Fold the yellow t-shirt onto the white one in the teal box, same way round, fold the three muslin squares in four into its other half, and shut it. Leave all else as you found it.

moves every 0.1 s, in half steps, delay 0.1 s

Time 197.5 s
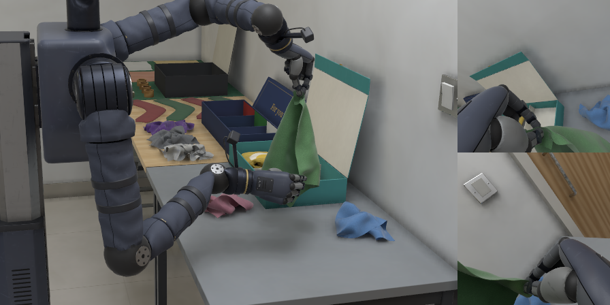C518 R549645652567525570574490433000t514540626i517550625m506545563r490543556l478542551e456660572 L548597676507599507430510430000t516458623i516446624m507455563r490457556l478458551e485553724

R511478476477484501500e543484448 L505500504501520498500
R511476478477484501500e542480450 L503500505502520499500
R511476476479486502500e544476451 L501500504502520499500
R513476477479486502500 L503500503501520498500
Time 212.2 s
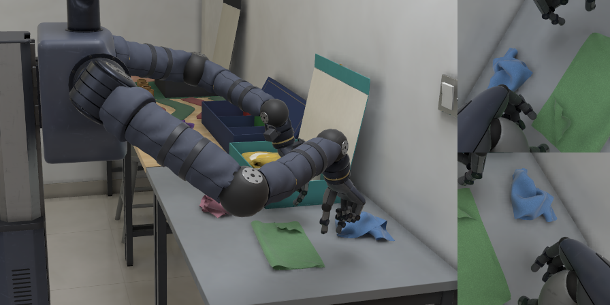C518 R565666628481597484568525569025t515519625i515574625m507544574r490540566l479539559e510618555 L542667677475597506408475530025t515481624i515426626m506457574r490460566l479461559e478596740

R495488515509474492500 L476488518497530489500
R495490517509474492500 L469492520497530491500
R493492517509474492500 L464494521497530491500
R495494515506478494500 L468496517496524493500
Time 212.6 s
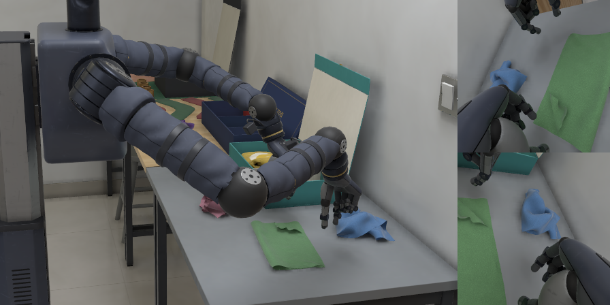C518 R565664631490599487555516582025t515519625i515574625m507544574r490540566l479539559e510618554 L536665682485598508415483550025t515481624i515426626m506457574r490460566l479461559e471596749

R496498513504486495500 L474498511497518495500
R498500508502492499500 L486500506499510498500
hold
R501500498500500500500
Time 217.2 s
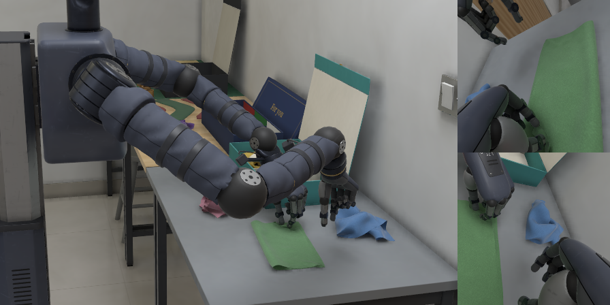C518 R564663633493599488549514586025t515519625i515574625m507544574r490540566l479539559e510618554 L544684675500600500429500571004t515467624i516440625m506457575r490460566l479461559e473606742

L514500515
L514500515
L516500515
L516500515
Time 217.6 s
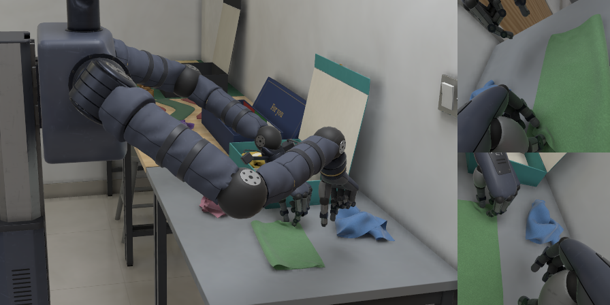C518 R564663633493599488549514586025t515519625i515574625m507544574r490540566l479539559e510618554 L547684678500600500429500571004t515467624i516440625m506457575r490460566l479461559e473607741

L514502515
L514502515
L514500515
L510500509
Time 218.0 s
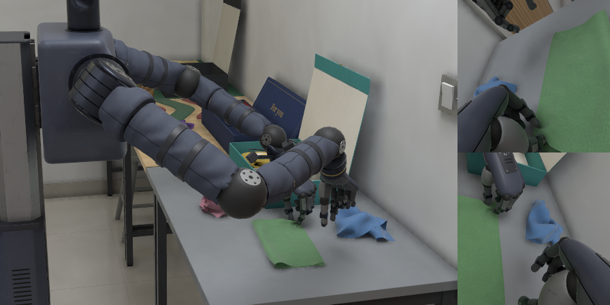C518 R564663633493599488549514586025t515519625i515574625m507544574r490540566l479539559e510618554 L551684681500600500429500571004t515467624i516440625m506457575r490460566l479461559e474607741

hold
hold
hold
R505502485502494499500t500504500i500497500 L503486503500502500500t500509500i499490501
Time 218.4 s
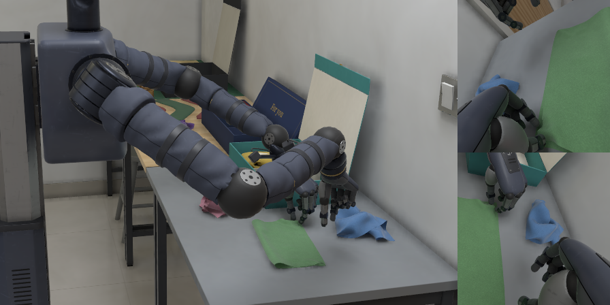C518 R564663633493599488549514586025t515519625i515574625m507544574r490540566l479539559e510618554 L551684682500600500429500571004t515467624i516440625m506457575r490460566l479461559e474607740

R507502469505488497500t501510499i501491499m500500498r500500499l500500499 L508474507500504500500t500511500i499488501
R511504455507480496500t500504499i500496499m499500500r501500500l501500500 L508462507500506500500i499491500e502480507
R510506453509476497500t500499500i500501500m500500501r500500501 L505458504500506500500t500504500e504476507
R507508462509476497500i499503501m500500501r500500501l500500501 L499460496500512500500e502480507
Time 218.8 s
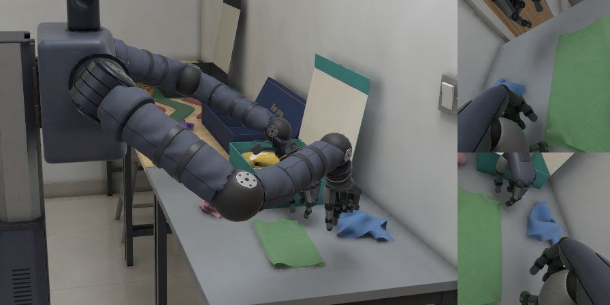C518 R566664625497600492538508592017t515525624i515570625m506544574r490540566l479539559e507618548 L553677683500600500432500573020t515477624i515429625m506457575r490460566l479461559e474604742

R502510480507478498500 L492468485500518500500e501490502
R497508491504478499500 L482474469500522500500e505494497
R496508493502480499500 L474476456500522500500e505490497
R494510492502480499500 L465478443500524500500e508492494
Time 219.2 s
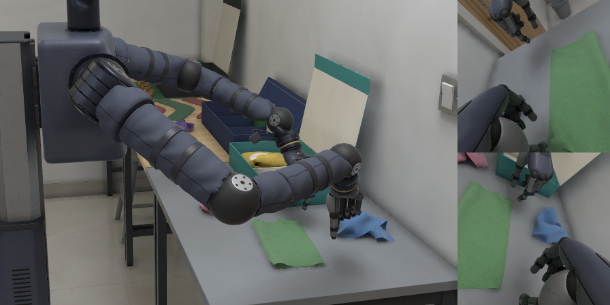C518 R566666622499600496523504597020t515523624i515572626m506544574r490540566l478539560e506618547 L550671677500600500443500582020t515478624i515429625m506457575r490460566l479461559e475602742

R492510491504480501500 L460480433499524502500e509494490
R490510493504480501500 L459484429499522502500e513496485
R491510495504482499500 L463488428500522500500e517496480
R491512495504482499500 L468492432500522500500e521500473
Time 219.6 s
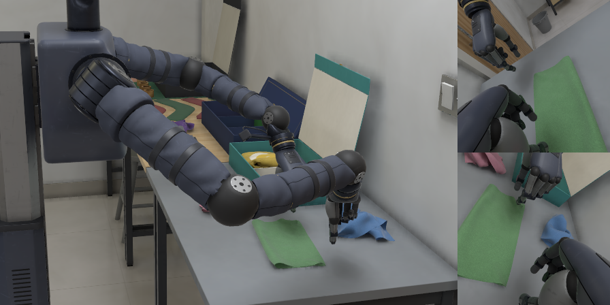C518 R565668621500600499508501600020t515523624i515572626m506544574r490540566l478539560e506619547 L541668662500600500458500591020t515478624i515429625m506457575r490460566l479461559e478600739

R492510498504482499500 L472494433498520499500e519506470
R492510500502484501500 L477500437498516499500e518508470
R491512503500488500500 L481506440498512499500e518508468
R489512509500490500500 L484508441498510499500e519508464
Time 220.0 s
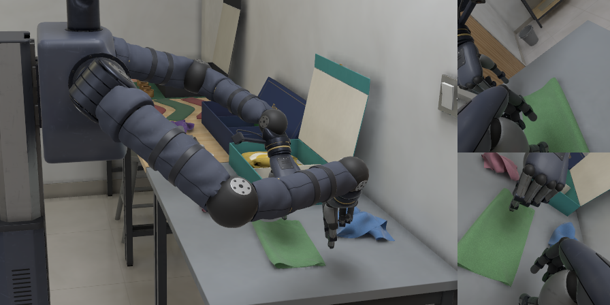C518 R563671621500600501497499600020t515523624i515572626m506544574r490540566l478539560e505620548 L536668649501600499470501595020t515478624i515429625m506457575r490460566l479461559e482602732

R488514511500490500500 L487512440498510499500
R488514513500490500500 L489516438500510500500
R487514517500490500500 L489520438500510500500
R487514521502490501500 L492524437498510499500
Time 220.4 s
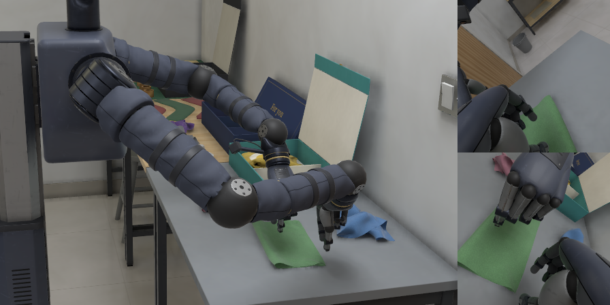C518 R560674624500600501489499599020t515523624i515572626m506544574r490540566l478539560e506621550 L534671636500600499477501597020t515478624i515429625m506457575r490460566l479461559e486605723

R487514523502490501500 L493526439498510499500
R488510519500492500500 L496524451498508499500
R492508514 L498518464498506499500
R496504507500498500500 L499510481
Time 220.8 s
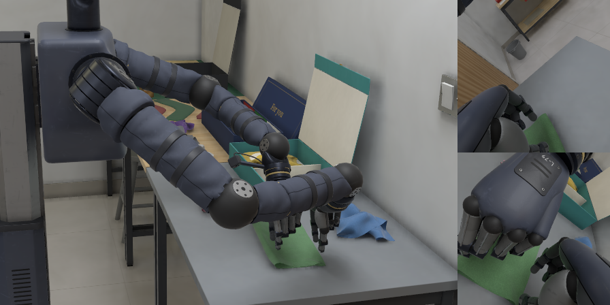C518 R558676628500600501484499599020t515523624i515572626m506544574r490540566l478539560e506623553 L533676625500600498483502599020t515478624i515429625m506457575r490460566l479461559e488609713

hold
hold
L500498500
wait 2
R500504500 L500506500e503496497
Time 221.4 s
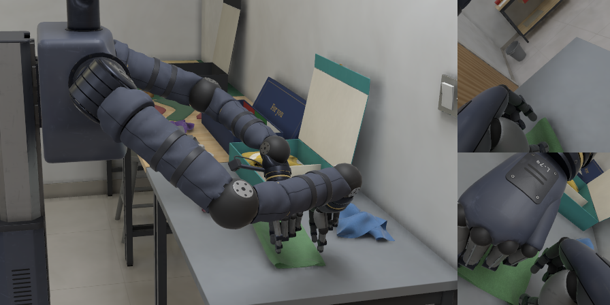C518 R558676628499600501483499599020t515523624i515572626m506544574r490540566l478539560e506623553 L533676624500600497483503599020t515478624i515429625m506457575r490460566l479461559e488610713

R499512502 L500512500
R499520502 L500520500
R499524502 L501524498
R501526502 L501526498
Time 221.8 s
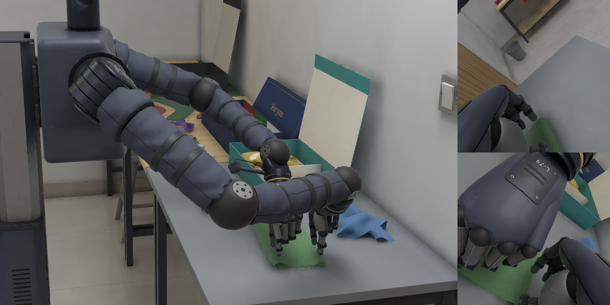C518 R558679628499600501483499599020t515523624i515572626m506544574r490540566l478539560e506624554 L533680624500600498483502599020t515478624i515429625m506457575r490460566l479461559e487611711

R501526502 L499526498
R499520502 L500522500502500501500
R499514502 L500514500
R499508502 L500508500
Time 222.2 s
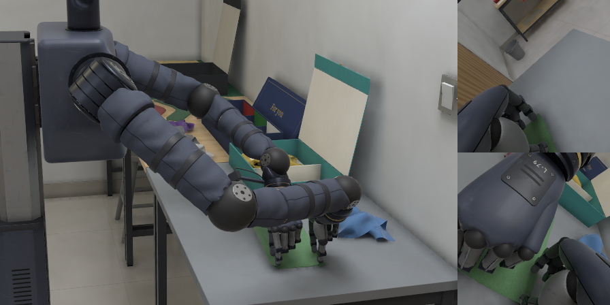C518 R558684628499600501483499599020t515523624i515572626m506544574r490540566l478539560e505626556 L533684624500600498483502599020t515478624i515429625m506457575r490460566l479461559e487614709

hold
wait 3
R500502500 L500502500
R500504500 L500504500
R500508500 L498508499
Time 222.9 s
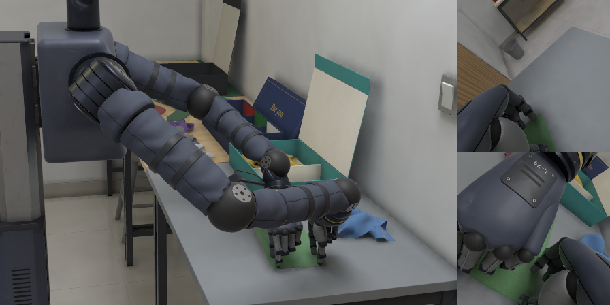C518 R558685629500600501483499599020t515523624i515572626m506544574r490540566l478539560e505626556 L533685623500600498483502599020t515478624i515429625m506457575r490460566l479461559e487614709

R500510500 L500510500
L500510500
R501512498500500500500i500500499 Lt501499500
hold
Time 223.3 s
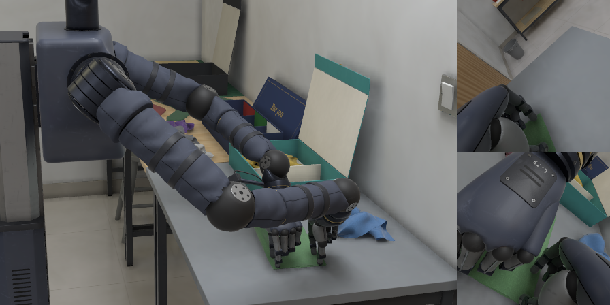C518 R558685629500600501483499599020t515522624i515571626m506544574r490540566l478539560e505626556 L533685623501600499483502599021t514479624i515429625m506457575r490460566l479461559e487614709

Rt499500500
Lt502498500
R500510500 Li500499501
Rt500506499i501495499m500500499r500500499l501500499 L499508502t501497500i500502500m500500499
R500510500t501512498i502490498m500500497r500500497l501500497 Lt501491499i501507499m500500498r500500498l500499499
R499510502t501514497i501488498 L499508504t502486497i502513497m500500497r500500497l500500497
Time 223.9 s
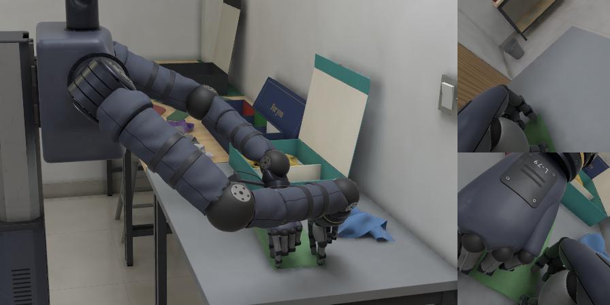C518 R558685629500600501483499599017t515524624i516568624m506544573r490540566l479539559e505626556 L533685623501600498483502599019t515477624i515430625m506457574r490460566l479461559e487614709

R499510504t501511498m500500497r500500497l501500497 Lt502485497i502514497m500500497r500500497l501500497
Rt501508499i501494499m500500497r500500497l501500497 L501508504t501489497i501510497m500500497r500500497l501500497
R499508502t501506499i501495499m500500497r500500497 L501506504t500493499i500506499m500500497r500500497
R499510502t501506499i501495499m500500497r500500497l500500498 L498506506t500495499i500504499m500500497r500500497l500500498
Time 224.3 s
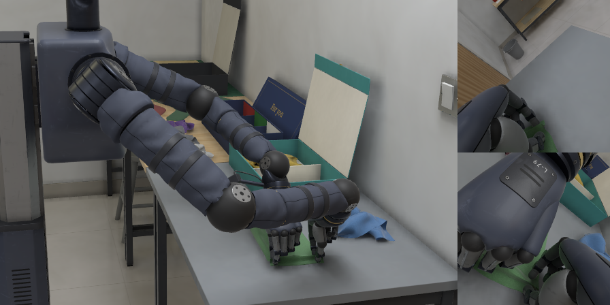C518 R558686629500600501483499599000t516536622i517558623m507544569r490540561l480539555e505627557 L533686624500600498483502599000t516463621i517444622m506457570r490460562l479461556e486614709

R499510504t500506499i500495499m500500497r500500497l500500498 L498508506t500495499i500505499m500500497r500500497l500500498
Ri500495499m500500497l500501498 L500508506t501494499i501506499m500500497l500499498
R499510504t501504499m500500497r500501498 Lm500500497r500499497l500499498
R499510504t501505499i501495499l500501499 L500510506t501494498i501506498m500500497
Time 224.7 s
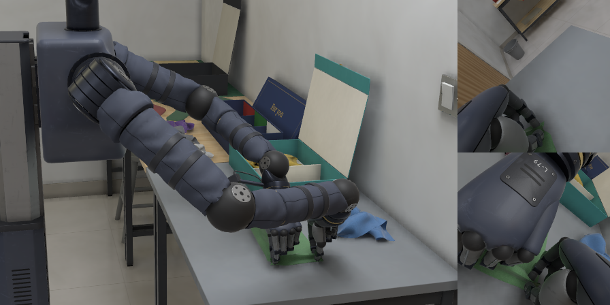C518 R558686630500600501483499599000t515540621i517555622m507544565r490540558l479540553e505627557 L533686624501600498483502599000t516461622i517445623m506456566r490460559l479460553e486615710

Rm500501498l500501499 Lt500493498i501508498l500499499
R499510504t501506499r499501499 L500510508m500499498r499499499l500499499
R499512504i500494498l500501499
R499512504t501507498r500501499 L500510508t501492497m500499499r500499499l500499499
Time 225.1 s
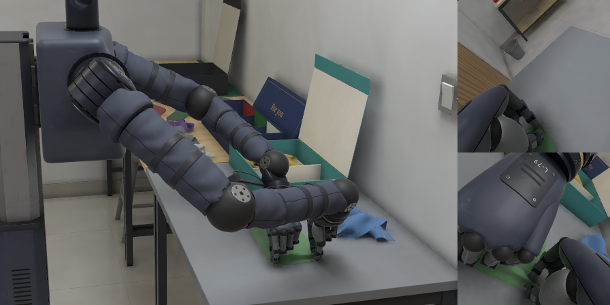C518 R558686630500600501483499599000t516540622i517555623m507545563r490541557l479541552e505627558 L533686625501600498483502599000t516461622i516445624m507456563r490459557l479459551e486615710

Rr500501499l500501499 L500510508t501491497i502508497r500499499
R499510502
R499510502r500502499 Lr500499499
L500508506
